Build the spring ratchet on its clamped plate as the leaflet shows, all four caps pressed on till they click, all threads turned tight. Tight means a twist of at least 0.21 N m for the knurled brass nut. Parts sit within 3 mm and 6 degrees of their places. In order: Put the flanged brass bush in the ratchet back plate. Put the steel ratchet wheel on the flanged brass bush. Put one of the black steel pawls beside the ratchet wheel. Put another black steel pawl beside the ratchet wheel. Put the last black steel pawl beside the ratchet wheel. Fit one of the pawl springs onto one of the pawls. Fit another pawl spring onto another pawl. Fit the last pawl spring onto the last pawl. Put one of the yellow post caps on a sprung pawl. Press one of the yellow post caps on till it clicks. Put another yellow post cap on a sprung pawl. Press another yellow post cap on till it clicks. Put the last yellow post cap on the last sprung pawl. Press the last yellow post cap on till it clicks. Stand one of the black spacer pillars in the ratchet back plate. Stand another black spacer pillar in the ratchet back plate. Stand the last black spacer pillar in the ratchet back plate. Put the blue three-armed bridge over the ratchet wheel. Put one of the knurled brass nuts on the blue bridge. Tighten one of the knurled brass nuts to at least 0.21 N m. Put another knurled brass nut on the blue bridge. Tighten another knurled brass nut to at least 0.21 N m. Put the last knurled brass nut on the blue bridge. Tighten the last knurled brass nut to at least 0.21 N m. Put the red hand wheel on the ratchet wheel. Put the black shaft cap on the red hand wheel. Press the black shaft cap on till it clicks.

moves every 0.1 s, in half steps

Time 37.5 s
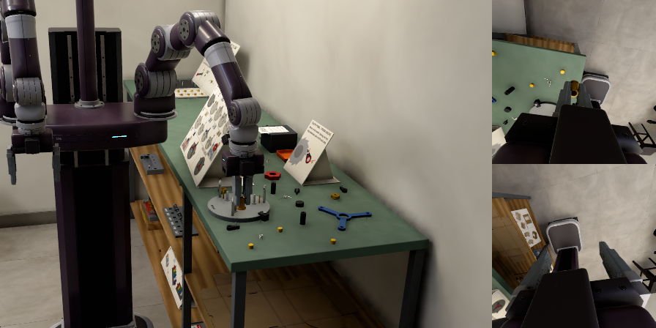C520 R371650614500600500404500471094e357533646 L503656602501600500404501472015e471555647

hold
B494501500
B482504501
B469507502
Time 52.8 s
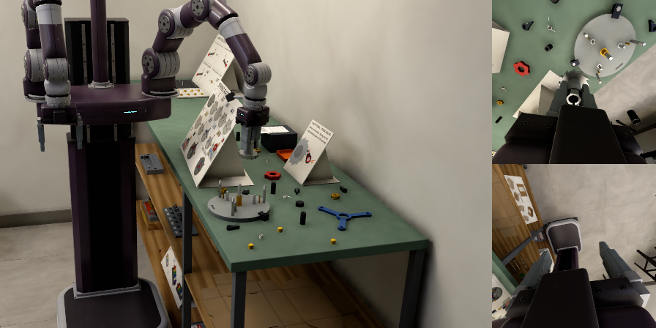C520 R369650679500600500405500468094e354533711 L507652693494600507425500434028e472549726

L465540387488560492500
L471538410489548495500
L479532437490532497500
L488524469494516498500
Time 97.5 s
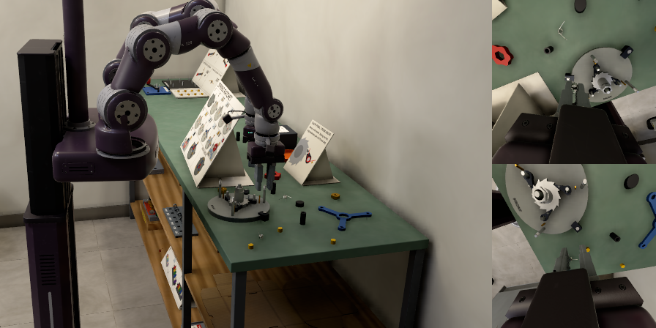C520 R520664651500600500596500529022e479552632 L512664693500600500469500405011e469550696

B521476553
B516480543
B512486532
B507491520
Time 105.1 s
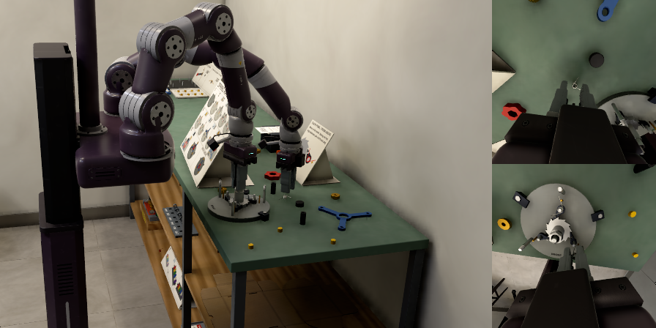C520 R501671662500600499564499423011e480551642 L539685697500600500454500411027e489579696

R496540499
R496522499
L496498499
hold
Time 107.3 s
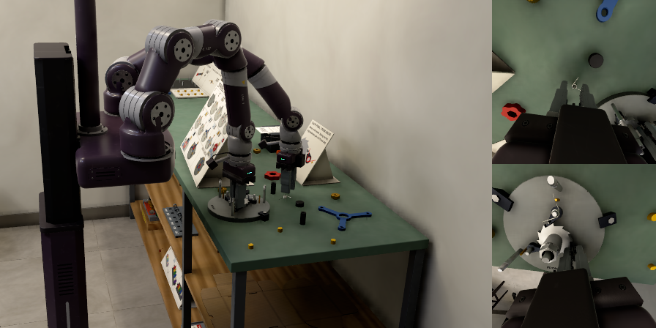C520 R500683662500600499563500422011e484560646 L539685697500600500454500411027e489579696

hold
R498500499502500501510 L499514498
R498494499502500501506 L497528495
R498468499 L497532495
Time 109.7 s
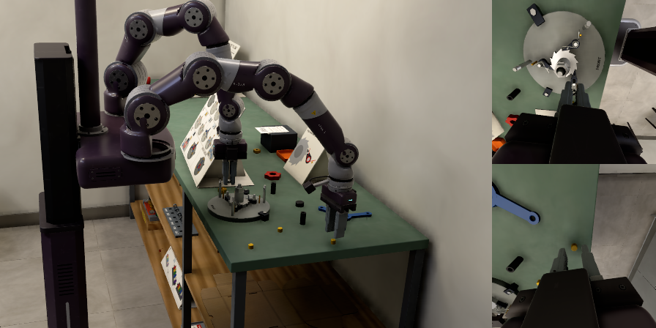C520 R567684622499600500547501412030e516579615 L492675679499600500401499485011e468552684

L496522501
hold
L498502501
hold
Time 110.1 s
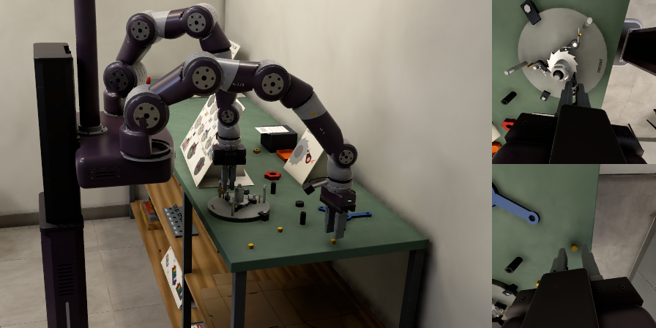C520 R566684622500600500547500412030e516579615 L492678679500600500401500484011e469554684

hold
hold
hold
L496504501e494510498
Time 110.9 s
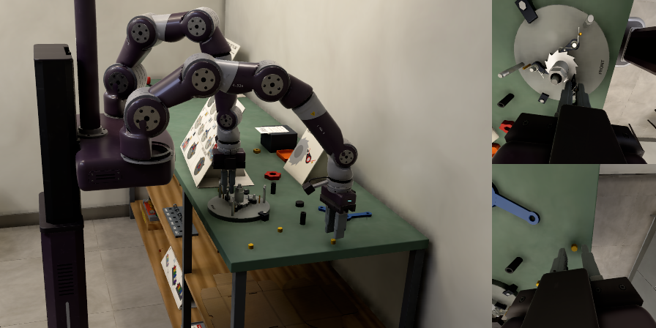C520 R566684622500600500547500412030e516580615 L492681679500600501401500484011e470557683

R498498499 L498516501
L498514501
L498514501
hold
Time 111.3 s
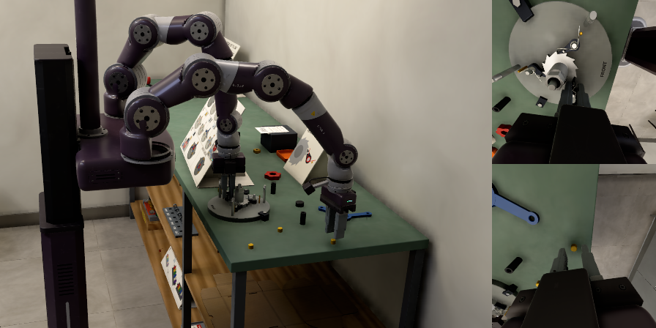C520 R566684622500600500547500412030e516580615 L492685679500600501401500484011e471560683

hold
hold
R498498501
hold
L498500501
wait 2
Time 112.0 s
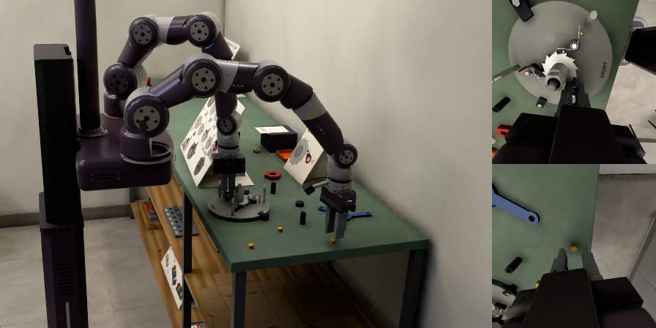C520 R566684622500600500547500412030e516580615 L492685679500600501401500484011e472560683

R498512501 L498500501500500500510
R496524501 L498496501500500500506
R496526501 L498470501
R498518499 L498440501
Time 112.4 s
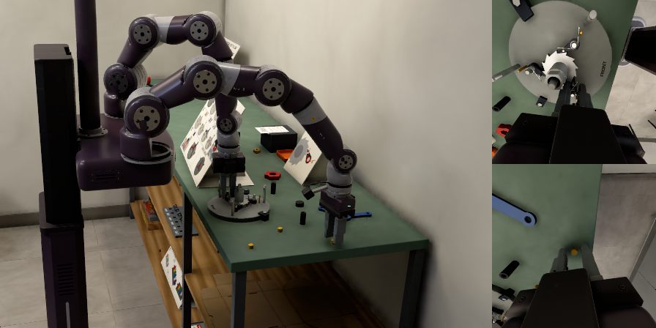C520 R566688622500600500547500412030e516583615 L492683679500600501401500484017e471558683

R498508501 L494410505500498500500
R496500501501500498470 L488394513499494502500
L473394534498484501500
R497494503 L459406554498474501500
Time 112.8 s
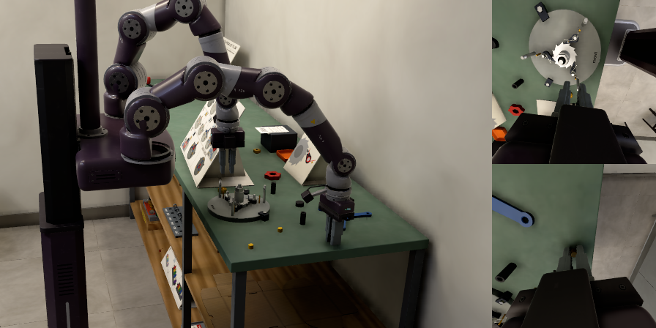C520 R566690622500600501547501412012e517584615 L490663682500600500402500479017e458543687

R490474512 L448418568500466500500
R476454524 L445428571500464500500
R450448548500504500500 L451444560501468502500
R426456572499506502500 L462458545501476502500
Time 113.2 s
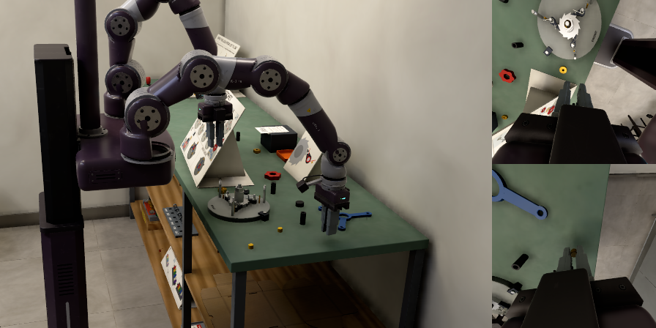C520 R561683627501600501546500411012e513575618 L480648695501600499410500457017e442532695

R416462586499508502500 L477476527501486502500
R415464589499508502500
R413464589501508502500
R413464587501508502500
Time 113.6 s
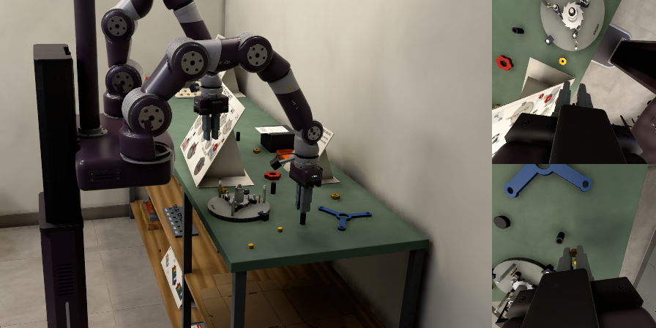C520 R544675645501600500541499409012e503564629 L478645698500600500413500451017e438530696

R412462586501508502500
R412462586501508502500
R411462588501508502500
R413468587499508502500
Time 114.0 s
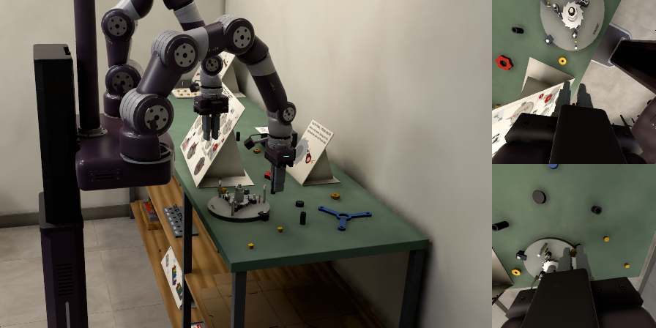C520 R526668663501600500536500407012e491555638 L477645698500600500413500452017e438530696

R422492581499508502500
R431520569502506501500
R458544542
R483552516
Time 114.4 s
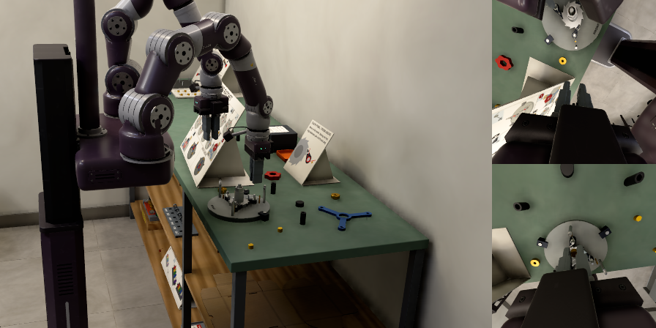C520 R513670677501600500532499405012e484557647 L477645698500600500413500452017e438530696

R496542501
R499526498
hold
hold
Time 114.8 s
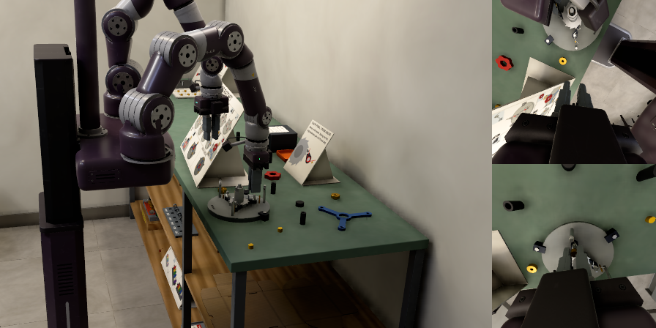C520 R513677677500600500532500405012e486561649 L478645698500600500413500452017e438530696

hold
hold
hold
hold
L499498498
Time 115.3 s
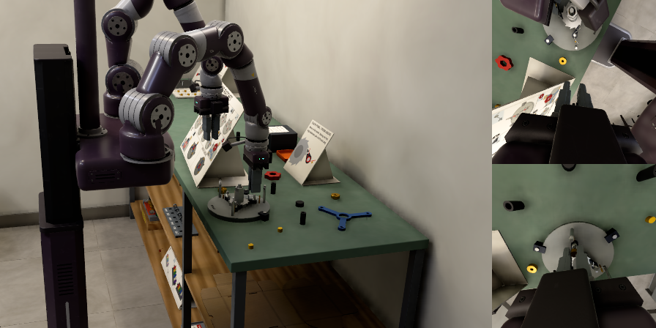C520 R513677677500600500532500405012e486561649 L477645698500600500413500452017e438530696

R499500498
L499498498
hold
hold
R501504498
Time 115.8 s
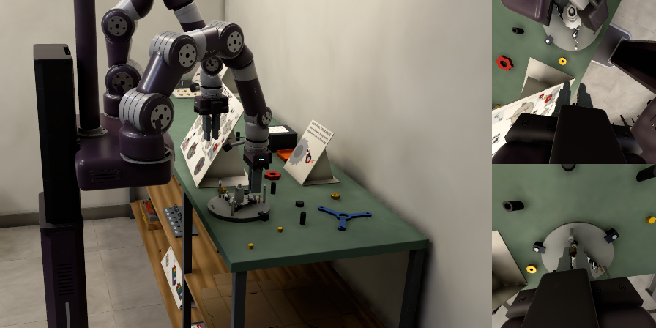C520 R513677677500600500532500405012e486561649 L478645698500600500413500452017e438530696

R501510498 L499498498
R499514498
R499514498
R498516499
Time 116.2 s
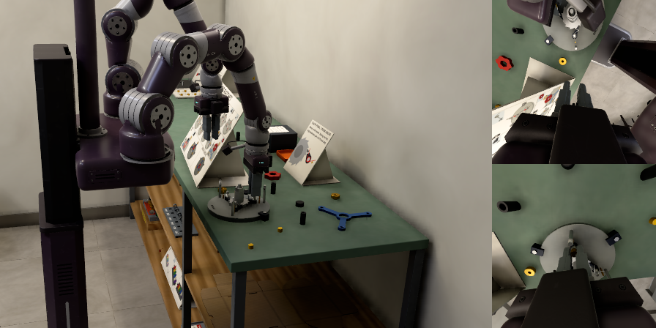C520 R513680676500600500532500405012e487563650 L478645698500600500413500452017e438530696

R501516498
R499514498
hold
hold
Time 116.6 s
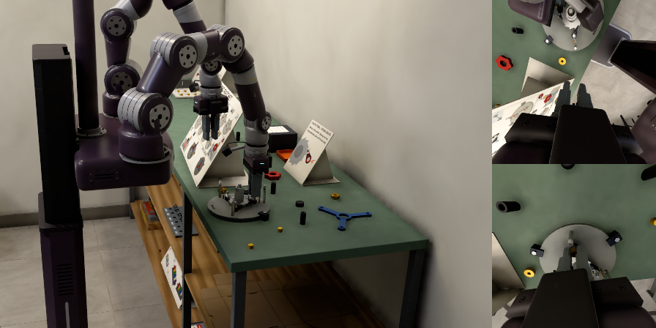C520 R513680677501600501532500405012e487564650 L477645698500600500413500452017e439530696

R499506498
R499498498
hold
R498498499500500500510
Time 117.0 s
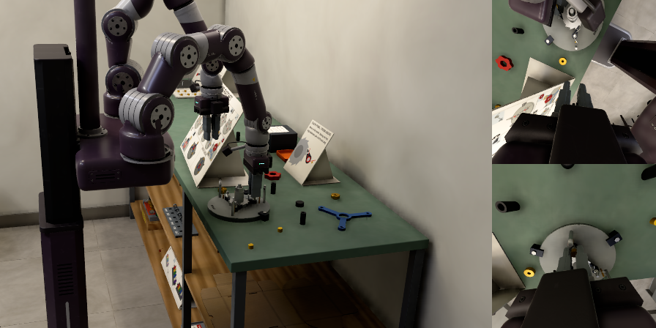C520 R513680676500600500532500405013e487564650 L478645698500600500413500452017e438530696

R500498500500500500507
hold
hold
R499496498
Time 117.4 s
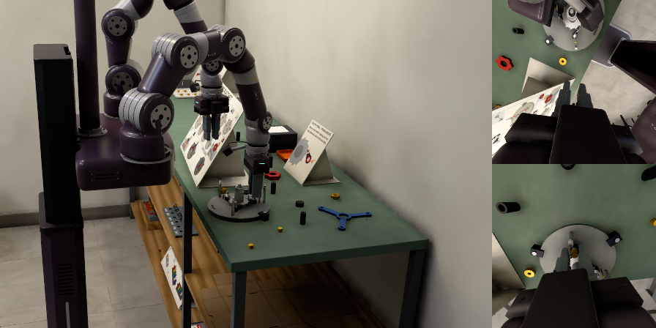C520 R513680677500600500532500405019e487564650 L478645698500600500413500452017e438530696

R497486497
R498476499
R498480499499500502500
hold
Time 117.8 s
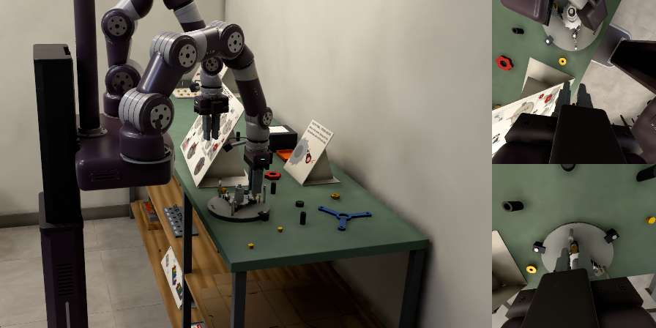C520 R513677677500600500532500405019e487562649 L478645698500600500413500452017e438530696

hold
hold
R498498499500500500481
hold
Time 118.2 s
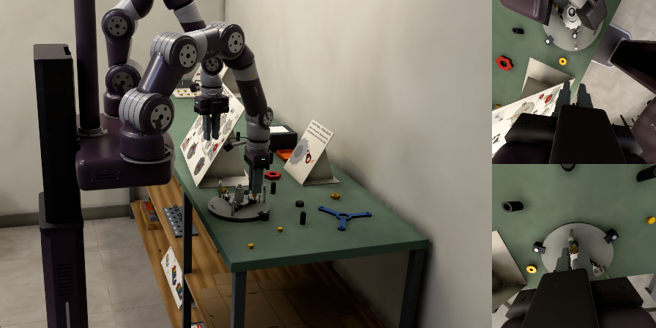C520 R513677677499600500532500405002e487562649 L478645698500600500413500452017e438530696

hold
hold
R499500498
R499506498
R499514498
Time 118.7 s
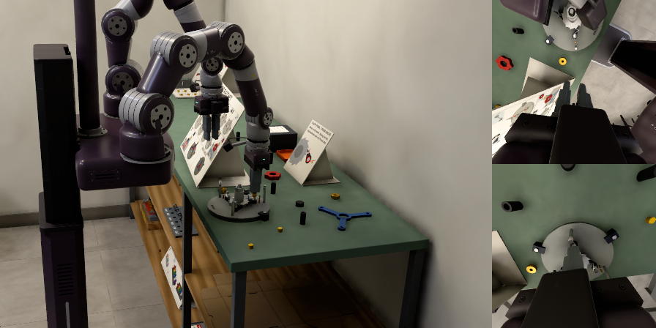C520 R513677676499600500532500405000e487562649 L478645698500600500413500452017e438530696

R498518499
R498520499
hold
hold
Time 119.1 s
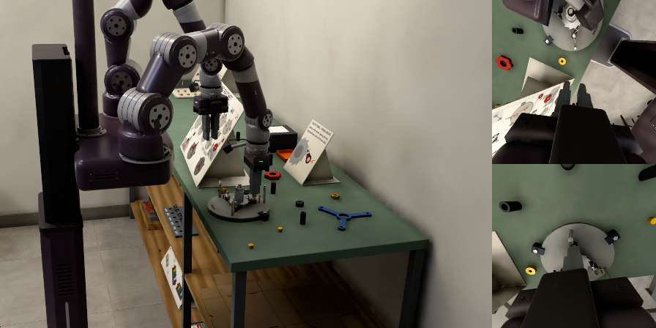C520 R513678676500600500532500405000e487563650 L477645698500600500413500452017e439530696

hold
R499508498
R499494498
R501466498
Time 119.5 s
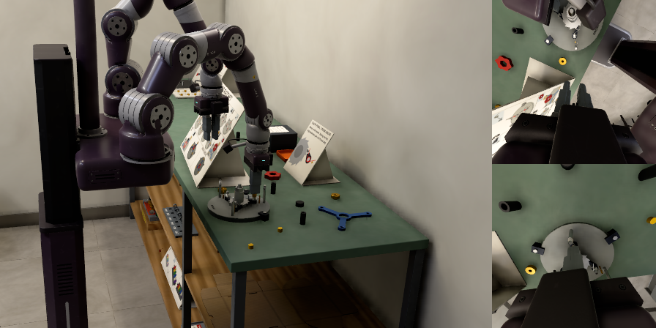C520 R513678676499600500532500405000e487563649 L478645698500600500413500452017e438530696

R499434496500502500500
R496408480500506500500 L497498497501500498500
R491396460500512500500
R491404433500520500500
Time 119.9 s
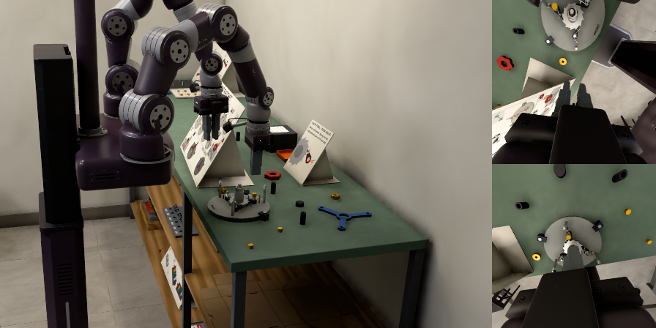C520 R513659671500600501526501403000e482550642 L478645698500600500413500452017e438530696

R490418409498526499500
R489426398498530501500
R487428396498532501500 L501500496500500500513
R485428395498532501500 L517510478500502500500
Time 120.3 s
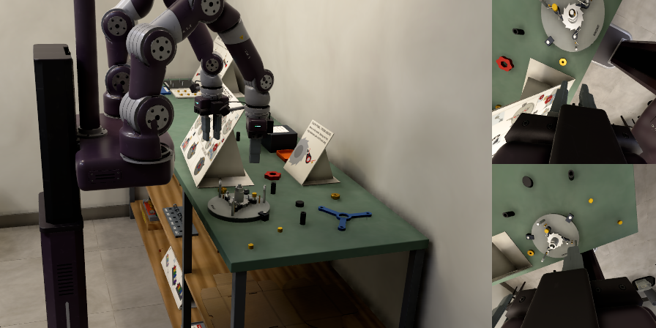C520 R511644651500600501505501400000e473536626 L478646697500600500413500452030e439530696

R485428395498532501500 L536522456500506500500
R488428394498530501500e442454435 L555534433500510500500e535514488
R488430394498530501500 L568542420500510500500
R487430398498530501500 L574548414500510500500
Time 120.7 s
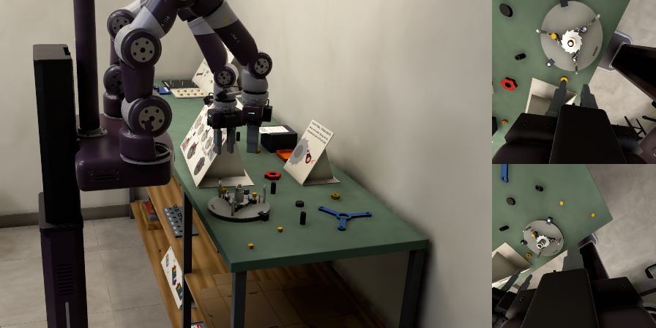C520 R508629629500600501483501401000e461527612 L490653684499600500410499457030e449537691

R487432402498530501500e462488474 L574550412499512498500e583548447
R489444417498526501500 L574548412499512498500
R491458439498518499500 L574548412499512498500
R493478467496510499500 L574548414499512498500
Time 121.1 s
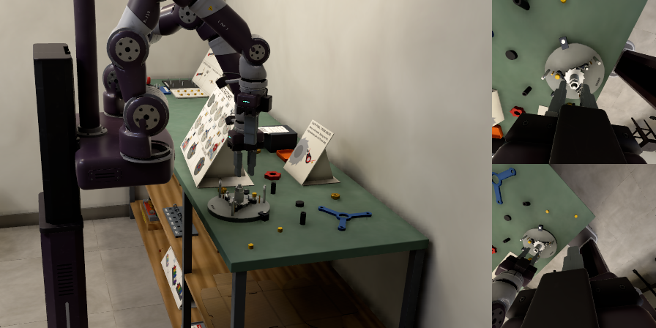C520 R507620615500600501469501405000e450523606 L504662668499600501407499464030e465548679

R495490488 L574546414497512497500
L576546414497512497500
L576548414499512498500
L574548414499510498500
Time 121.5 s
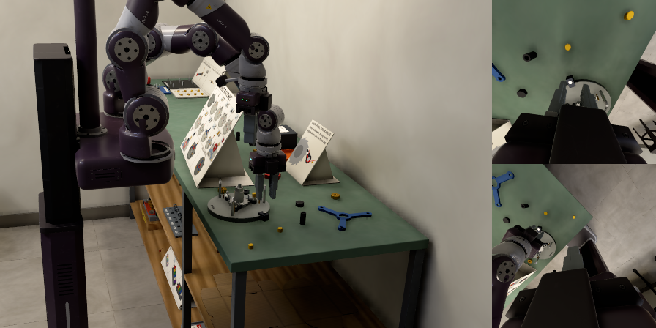C520 R507618613500600500467499406000e449523606 L521674648499600501404499473030e476564669

L568546420499510498500
L549542442499508498500
L529540467
L512530487497502497500
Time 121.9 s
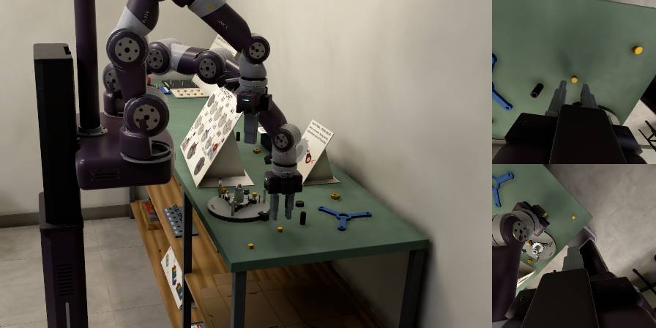C520 R507619613500600500467499406000e449523606 L530683638499600501403499477030e481581662

L503518497
L500508500
hold
hold
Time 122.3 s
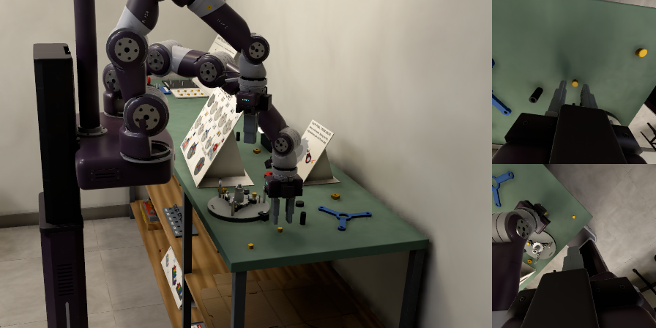C520 R506619613500600500467499406000e449523606 L531685638500600500403500477030e482583661

hold
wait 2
R497498503 L497498503
R496498505
hold
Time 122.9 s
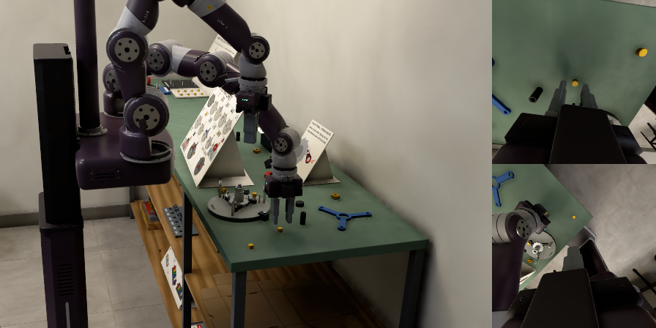C520 R506619614500600500467499406000e449523606 L531685638500600500403500477030e482583662

hold
hold
L496514501
R498498501502500501500 L492528500
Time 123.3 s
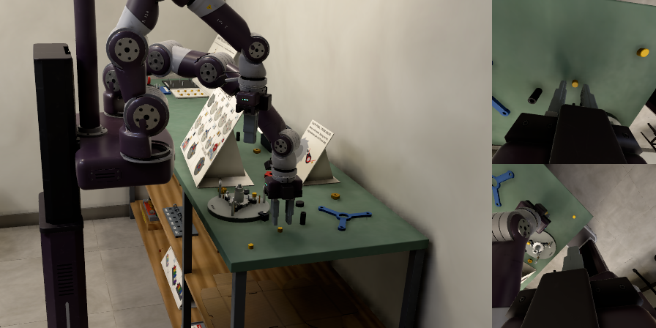C520 R506618614500600500467500406000e449523606 L530687638500600500403500477030e482584661

L494530500
L498522501500500500500
L498512501
L498502501500500500470
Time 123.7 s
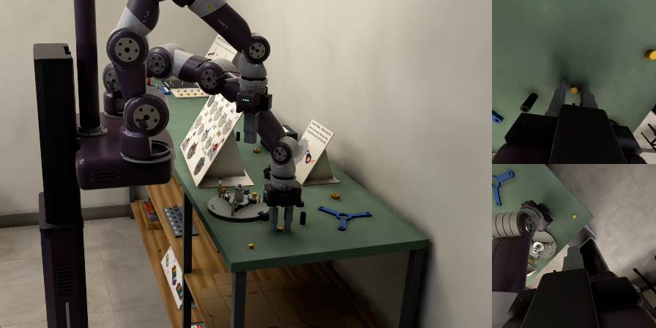C520 R507618614499600500467500406000e449523606 L530691638500600500403500477025e483588661

hold
hold
hold
L497494503
L493472508498500499500
